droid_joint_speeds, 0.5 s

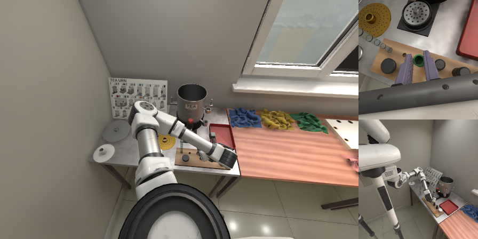R joints -21 87 121 134 142 103 -140, 597 -159 99, 63 23 -74, 35 -94 0, 21. Torso joints 674. Base. Camera 248 -6 744, 67 -5 -74, -8 -100 0

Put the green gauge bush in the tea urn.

[0.01, 0.20, -0.30, -0.42, -0.25, -0.28, 0.44, 0.86, 0.000, 0.000, 0.000, 0.000]
